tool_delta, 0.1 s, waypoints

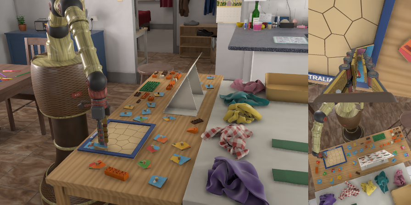R -252 677 1216, 0 100 0, -6 0 -100, 9. Base. Camera 725, -1 38 92, 100 3 0

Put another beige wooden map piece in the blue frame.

R498501512500500500491 B500500500
